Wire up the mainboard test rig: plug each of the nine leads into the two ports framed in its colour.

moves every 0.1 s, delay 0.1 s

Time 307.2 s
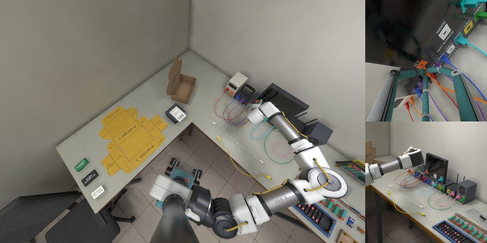C568 R638701366548563561461577450006t500494697i510504698m490504698e627626240

R502498503
hold
hold
Ri486497495
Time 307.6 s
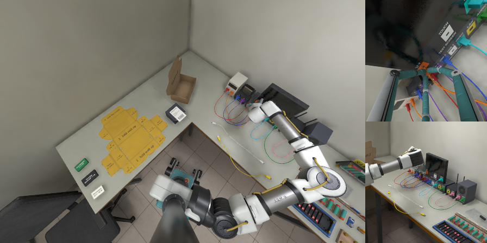C568 R639701367548563561461577450005t500494697i510504698m490504698e627626240

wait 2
R502498502
R504498503
R506498504500499499500
R507499505m514495495
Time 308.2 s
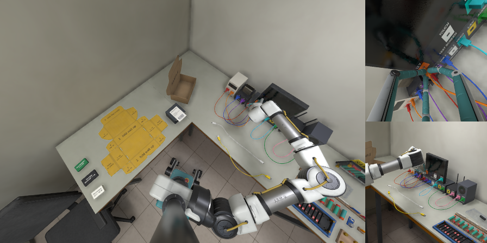C568 R640701367547563561461577450005t500495697i509505698m490505698e627626241

R508499506
R508500506i487495495
R508499506t500499501m513495496
hold
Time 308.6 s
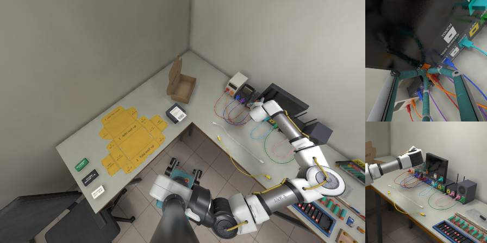C568 R642700369547563561462577450006t500496697i508507697m489507698e627627242

Rt500502499i491492497m513492496
hold
hold
Ri490494497
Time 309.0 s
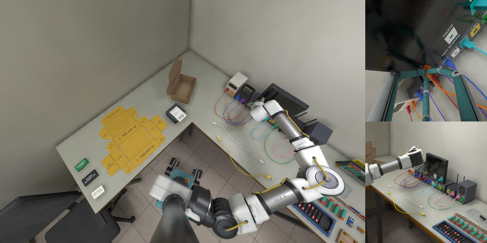C568 R642701369547563561461577450006t500496696i508506697m488507698e627627241

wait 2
R502500501t500501500i494496499m508495498
R500500501t500501500i499500500m501500500
R499500500t500499500i501500500m499500500
R498500500t500498500i501500500m499500500
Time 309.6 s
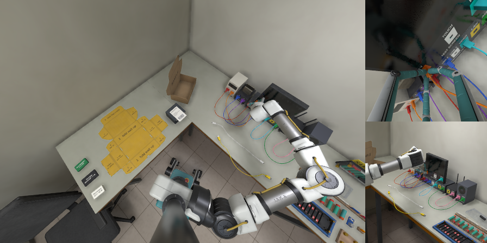C568 R642701369547563561462578450008t500496697i509507697m487508699e627627241

R496500499t500497500i502500500m499500500
R495499498t500497500i502501500m499501500
R492495495i502501500
R488490491m501500500
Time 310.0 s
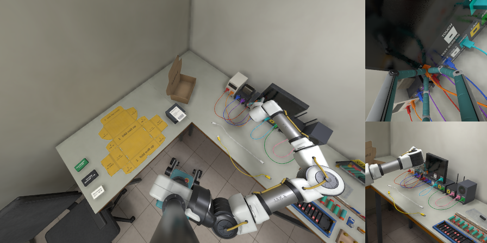C568 R640701368548563561462578450013t500492697i511507697m485509699e626626241

R483486486m502499500e501492490
R478485483500499500500e501490489
R473486480496496500500t500496501i500500501m500499500
R469489478492491500500t500494502i501500501m499500500
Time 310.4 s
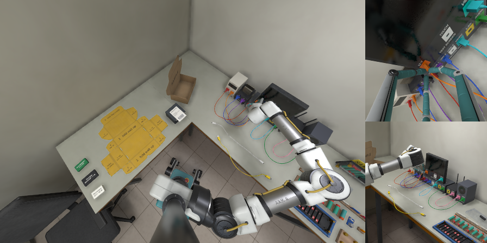C568 R634697363547563562463577449013t500491697i512508698m487508699e627623237

R468490478488486500500t500493502i502500501
R468492479486483500500i502501501m499501501
R470495481486481501500t500497501i502501501
R471497483486480501500
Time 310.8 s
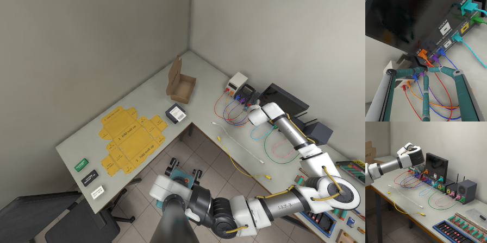C568 R624695356536572559473569433020t500484699i514508699m486508700e628621232

R473498484487479501500
R475498485488478501500e504503489
R476498486489478502500
R477499487490478502500
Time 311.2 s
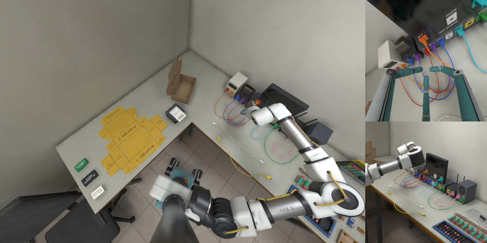C568 R614695351522581555490558419021t500483699i514509699m486509700e629621229

R478500488491477502500
R478502489491477503500
R479504490492476503500
R479505491493476503500
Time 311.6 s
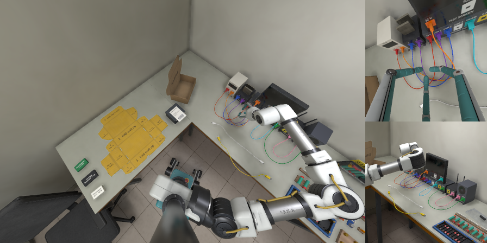C568 R606697347506587550510549414021t500483699i514509699m486509700e630624227

R479506492495476503500
R479507493496476504500
R479508494497476504500
R480510495498476505500
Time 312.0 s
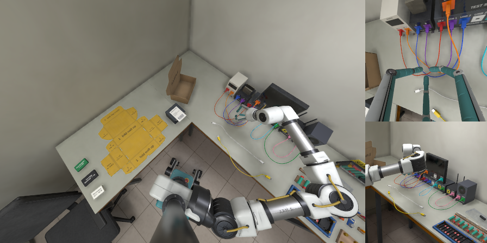C568 R599699344489589544532545417021t500483699i514509699m486509700e632629227

R480511496499476505500e503518505
R480512496499476505500e502517507
R479512497501476505500e502519507
R479513497502476506500e502522508
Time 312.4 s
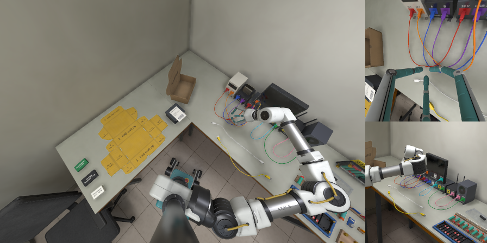C568 R591703343473589538551546427021t500483699i514509699m486509700e632634229

R479515497503476507500e502523507
R479516497503476507500e501524509
R478518497504477507500
R477520496505477507500
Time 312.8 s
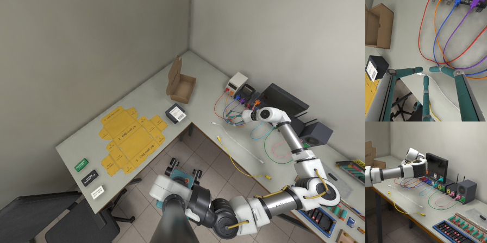C568 R584709342457585531564553445021t500483699i514509699m486509700e632641232

R477522495507478508500
R477524494507479508500
R479524494507482508500
R481523493506485507500
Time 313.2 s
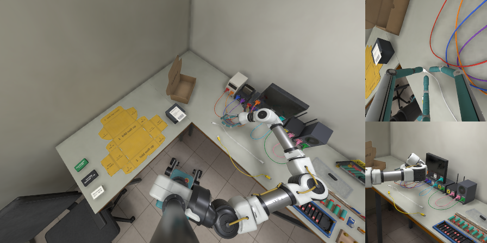C568 R576716340443578525570562465021t500483699i514509699m486509700e632650234

R484520493505489505500
R488517494503493503500
R491510496
hold
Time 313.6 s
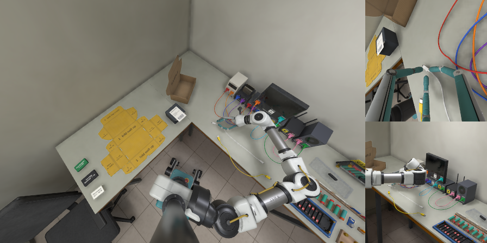C568 R571722338437575522570567475021t500483699i514509699m486509700e632656234

hold
hold
hold
R491501501
R485504503501499500500
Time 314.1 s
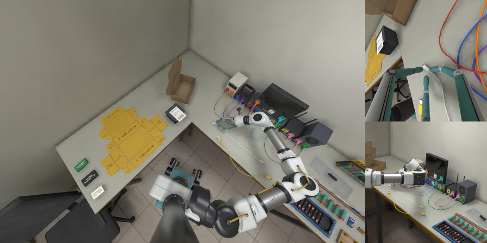C568 R570723338437574522570567475021t500483699i514509699m486509700e632656235

R482508504
R484512504
R489513502e498505506
R493513500
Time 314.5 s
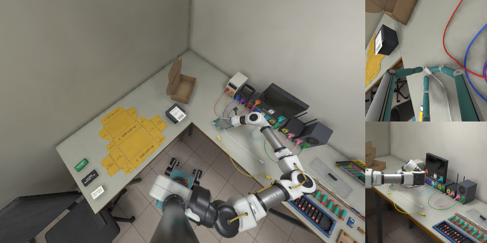C568 R565726339437574521570567476021t500483699i514509699m486509700e631658237

R497509500
Rt500502500i498499500m503498500
R499503499t500505500i496498500m505498500
R498503499
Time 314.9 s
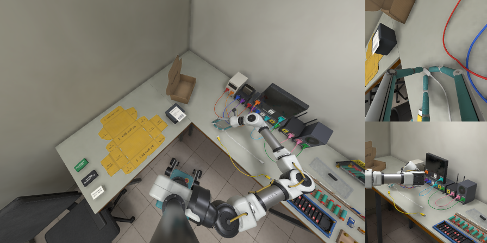C568 R565728339436574522570567477015t500486699i513506699m488505699e631658237

R498503499t500501500i500501500m501501500
Rt500502499i495499499m506499498
Rt500506497i490497497m511496496
Rt500509497i486495496m514495495
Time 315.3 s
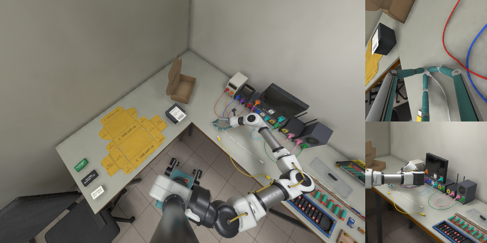C568 R565729339437574522570567477008t500490698i512503698m490503699e631658237

R499499499
R499497499t500503499i487497496
R499493499m513497495
R499490500
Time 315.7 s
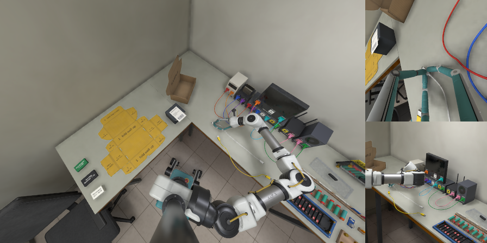C568 R565729339437574522570567476004t500495696i511502698m490501698e631658237

R498487500
R498485500
R499483499
R499481499
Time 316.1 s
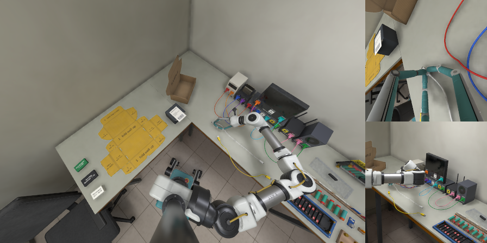C568 R565725339437574522570567476004t500495696i511502698m490501698e631657237

R499485500
hold
hold
Ri487498495
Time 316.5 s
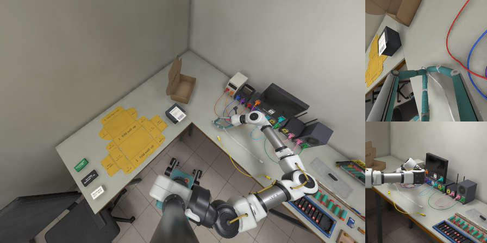C568 R565721339437574522570567476004t500495696i511502698m490501698e631655237

hold
hold
R502493498t500501500
R506486496
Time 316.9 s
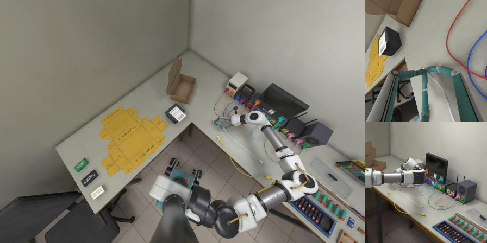C568 R565721339437574522570567476004t500495696i511502698m490501698e631655236

R510478495499502499500
R513473494497504498500
R517469492495509496500e503478488
R520468490492514494500m514498495
